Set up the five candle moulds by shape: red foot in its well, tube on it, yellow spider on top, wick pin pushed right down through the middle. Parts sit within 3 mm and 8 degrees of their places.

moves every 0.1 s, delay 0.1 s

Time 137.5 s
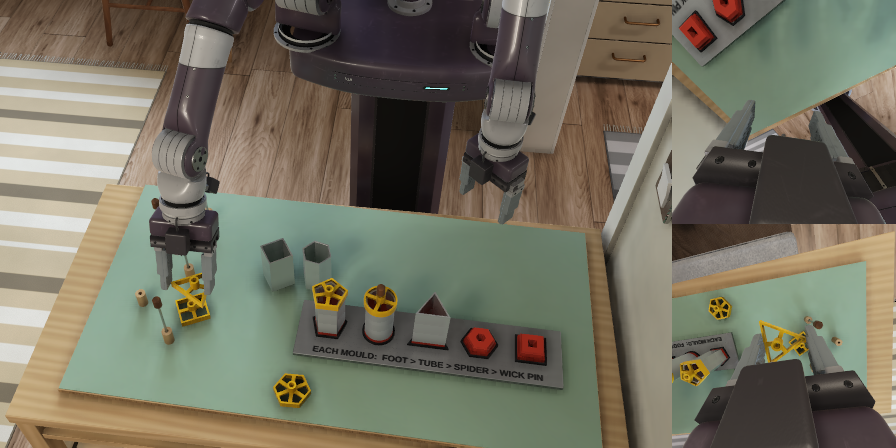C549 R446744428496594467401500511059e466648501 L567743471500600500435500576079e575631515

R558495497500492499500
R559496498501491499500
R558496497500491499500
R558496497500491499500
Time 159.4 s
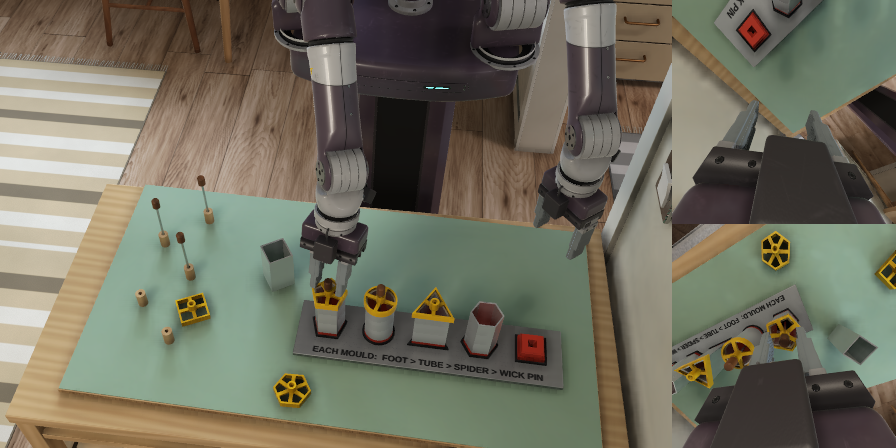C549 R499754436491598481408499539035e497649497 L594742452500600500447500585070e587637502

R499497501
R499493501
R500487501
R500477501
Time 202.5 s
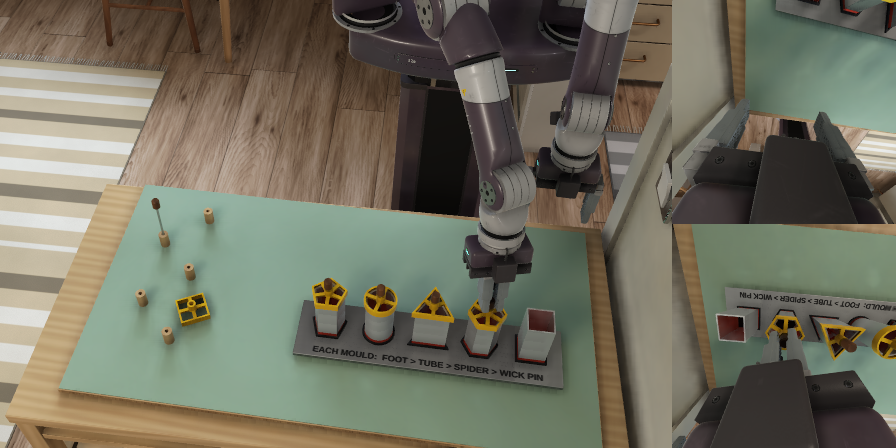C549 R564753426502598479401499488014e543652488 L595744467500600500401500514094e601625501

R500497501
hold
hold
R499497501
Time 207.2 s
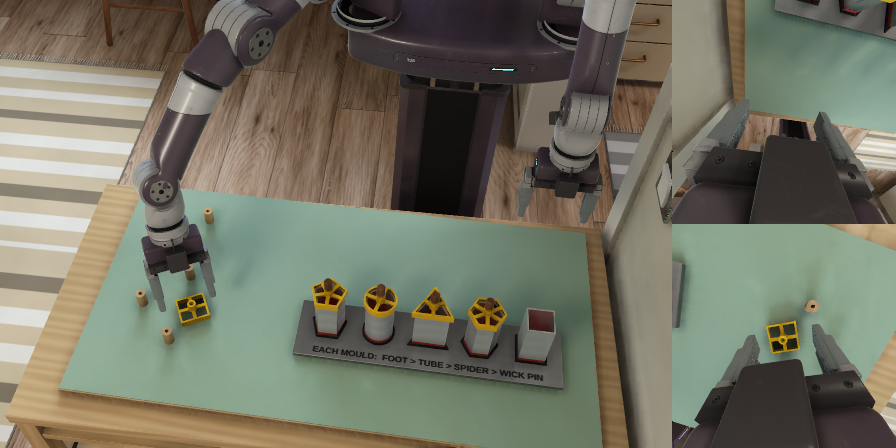C549 R437773442511595470406500465077e465672500 L595744467500600500401500514094e601625501

R505517504 L504499520
R503522502 L505498526
R501519501 L505499527
R501512501499500500460 L505499523
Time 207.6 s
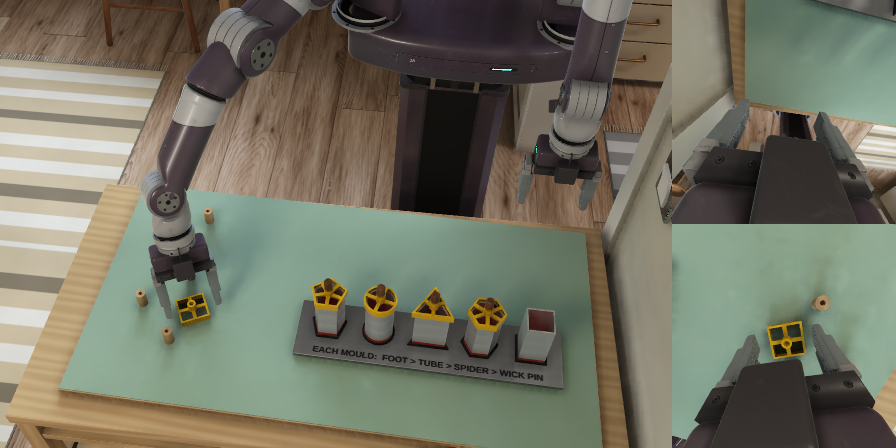C549 R439781443512595470406501466077e465677500 L596743475500600500401500514094e602623505

R501506501499500500460 L504499517
R501502500500500501460 L503499511
R501500500500500501490
R501500500500500500490 L501500502
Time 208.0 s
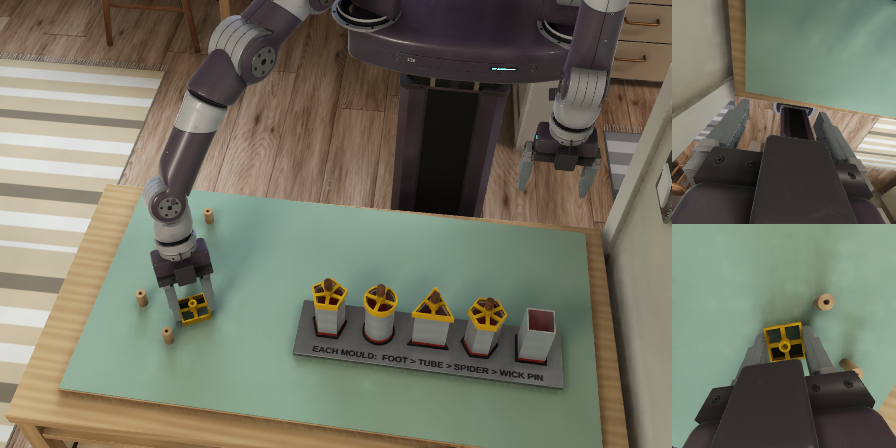C549 R439783443511595470406500466051e465681500 L597743482500600500401500514094e602622509

R501500500500500500490
R501499501
R501494501
R501486501
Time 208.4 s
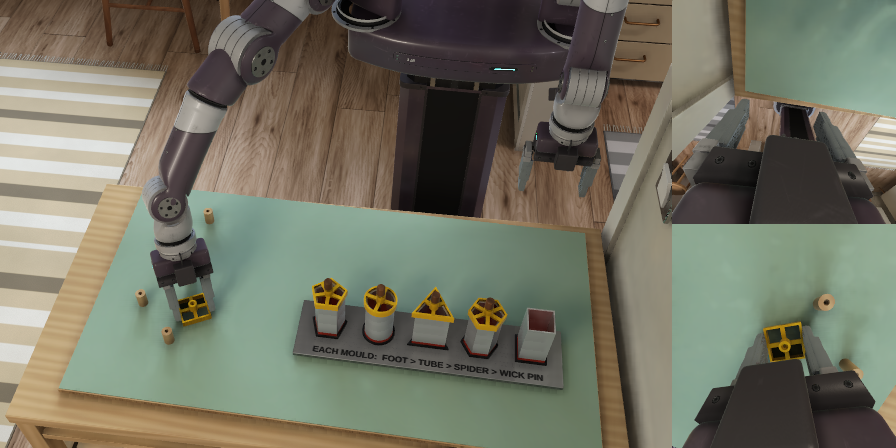C549 R439783443511595470406500466051e465681500 L597743481500600500401500514094e602622509

R503471500
R508460500500501500500
R518453499500502500500
R529452497500502499500
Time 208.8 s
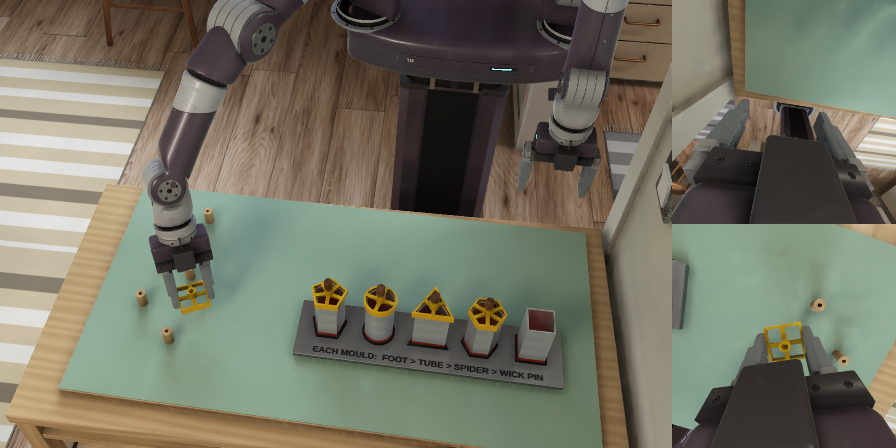C549 R440773443510595469406499466051e466670500 L597743481500600500401500514094e602622509

R538456495501503499500
R545462494501504499500
R549469493500504499500
R552473492500504499500
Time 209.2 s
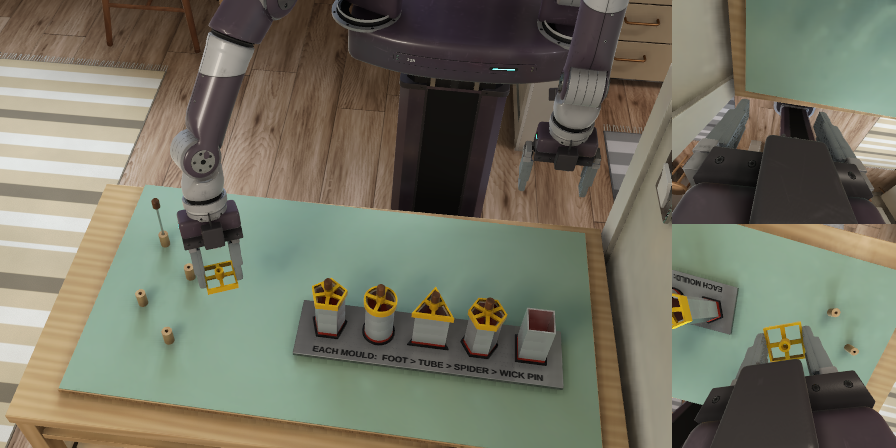C549 R456754440509595469404499472051e476650499 L597743481500600500401500514094e602622509

R554478493500505499500
R555481492500505499500
R556484492500505499500
R556486492500505499500
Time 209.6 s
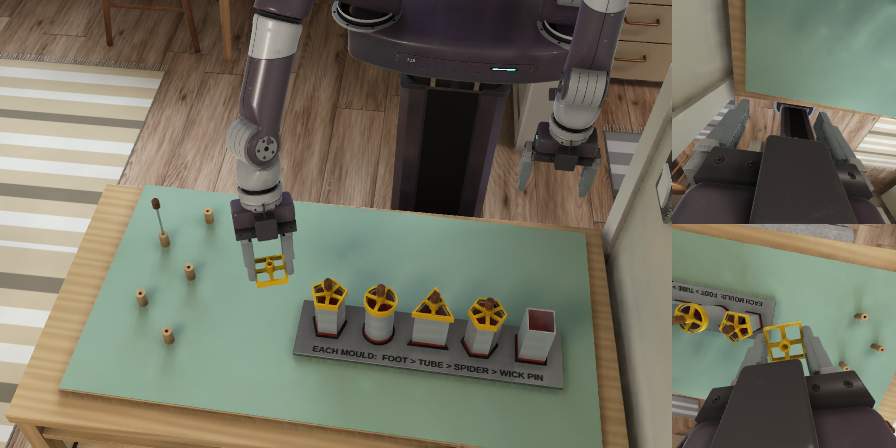C549 R478745437506595468402500479051e490639498 L597743481500600500401500514094e602622509

R556489492500505499500
R557490491500505500500
R557491492500505500500
R557492492500506499500
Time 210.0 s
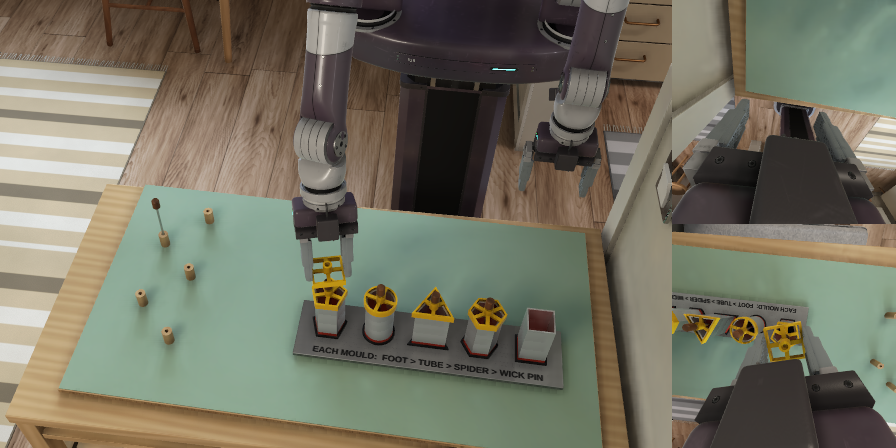C549 R502741433504595468401499487051e504633496 L597743481500600500401500514094e602622509

R556493492500506499500
R556493492500505499500
R556493492500505499500
R556493492500506499500
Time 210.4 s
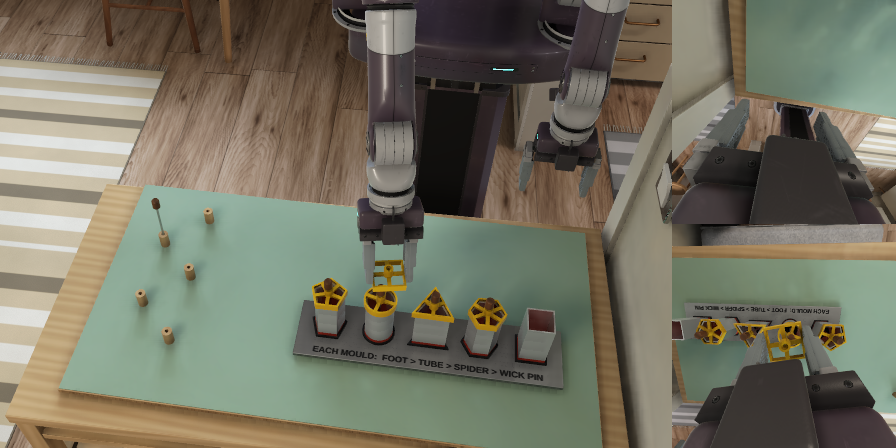C549 R525738429501595468400500495051e519631494 L597743481500600500401500514094e602622509

R556494492500506500500
R555493492499506500500
R555494493499506499500
R555494493500505499500
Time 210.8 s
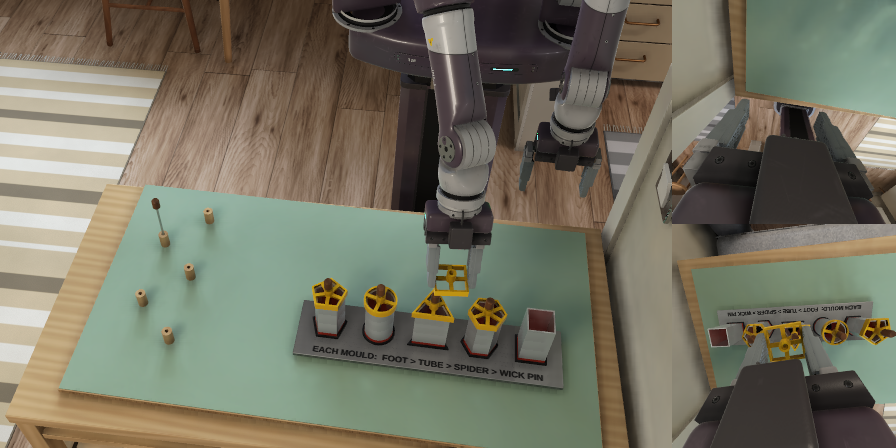C549 R549736425498595468400499503051e533634494 L598743481500600500401500514094e602622509

R555499492500505499500
R553506492499505499500
R545519494499504499500
R535530496499503499500
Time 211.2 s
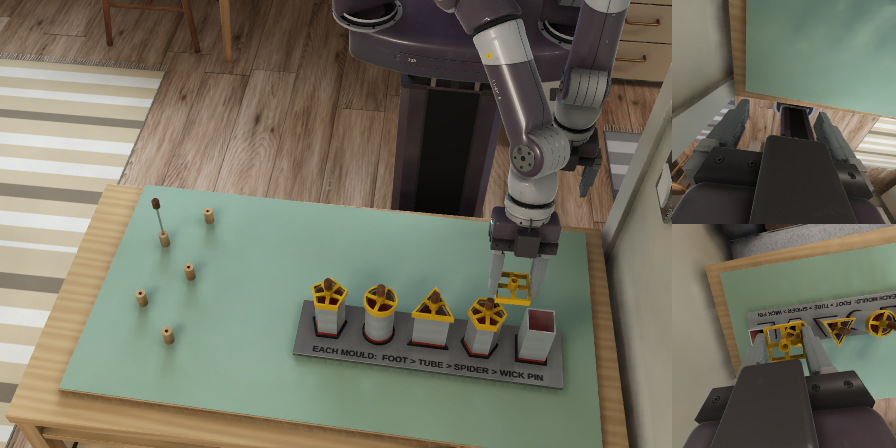C549 R572737421496595468401499511051e546643493 L598743481500600500401500514094e602622509

R521533498500502499500
R509529499
R502522500
R499514501
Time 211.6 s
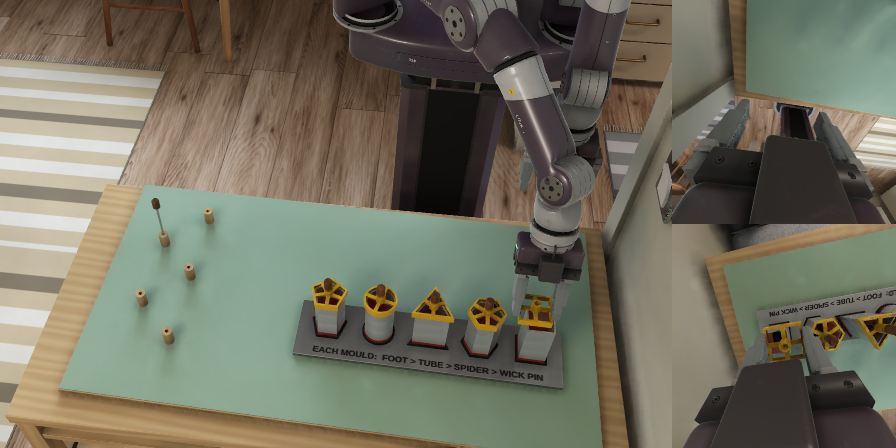C549 R580750420495595469401499514051e553658490 L598743481500600500401500514094e602622509

R499506501
hold
hold
hold
hold
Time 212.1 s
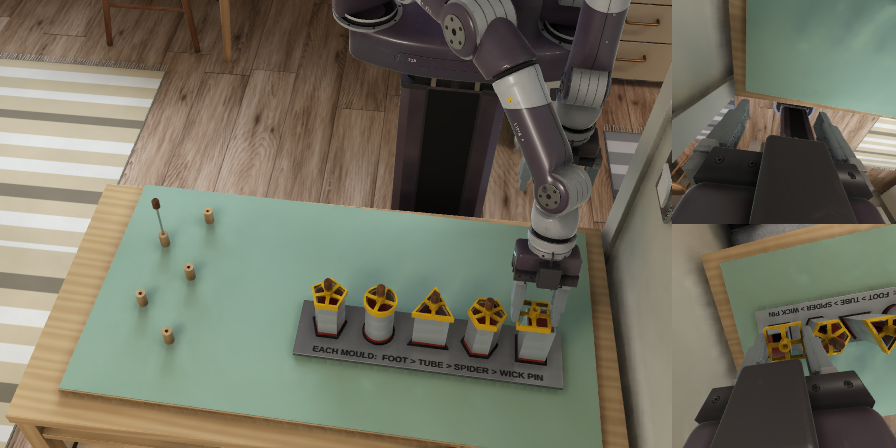C549 R580753420496595468401500513051e554661490 L598743481500600500401500514094e602622509

R498498501
R497499501
R497499502
hold
hold
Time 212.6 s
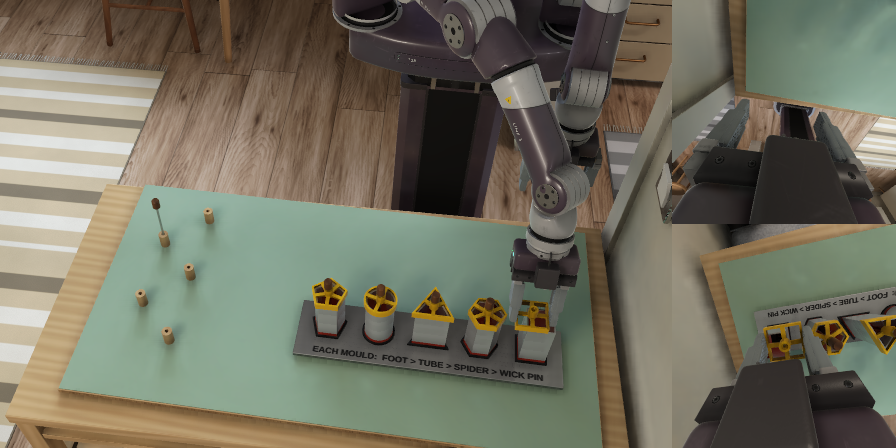C549 R580753420496595468401500513051e553661490 L598743481500600500401500514094e602622509

hold
R499499501
L498499501
hold
L499499501
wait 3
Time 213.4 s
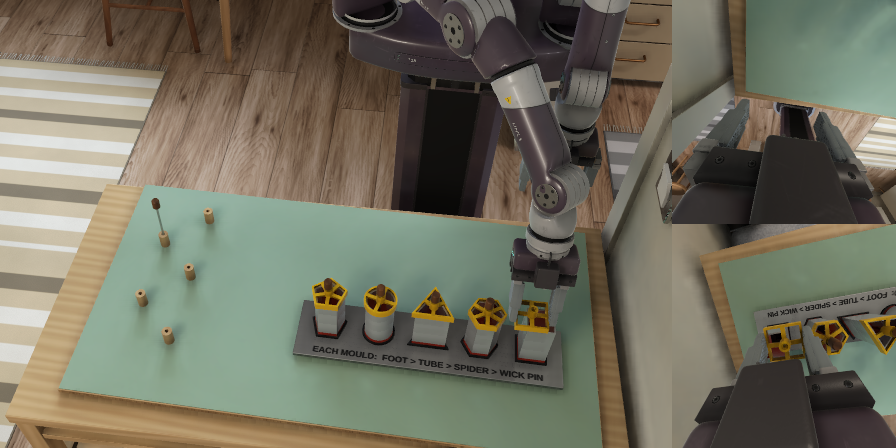C549 R580753420496595468401500513051e553661490 L597743481500600500401500514094e602622509

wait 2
R503500503
R508502504500501500500
R510503505
R510503505
R507504504
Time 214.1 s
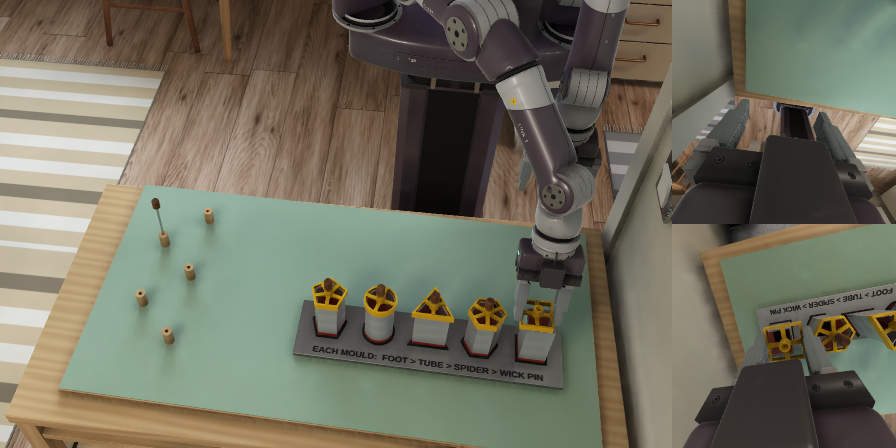C549 R583754421495595469401500514051e555662490 L597743481500600500401500514094e602622509

R504505503
R502505502500500499500
R500506501
R499506501
